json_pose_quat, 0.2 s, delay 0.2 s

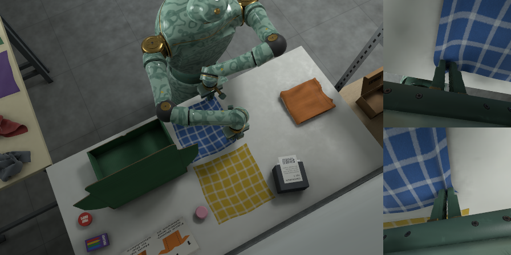R 611 -84 814, 2 0 -100, 0 100 0, 5. L 379 -86 814, 1 0 -100, -1 -100 0, 9. Base. Camera 1005 -433 2210, -35 13 -93, 46 89 -5
{"right": {"position": [0.611, -0.084, 0.814], "rotation": [0.010, 0.001, 1.000, -0.002], "gripper": 0.005}, "left": {"position": [0.379, -0.086, 0.814], "rotation": [0.001, -1.000, 0.003, -0.004], "gripper": 0.009}, "base": [0.000, 0.000, 0.000]}

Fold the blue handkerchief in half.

{"right": {"position": [0.612, -0.090, 0.812], "rotation": [0.010, 0.001, 1.000, -0.001], "gripper": 0.000}, "left": {"position": [0.378, -0.091, 0.812], "rotation": [0.004, -1.000, 0.003, 0.000], "gripper": 0.007}}
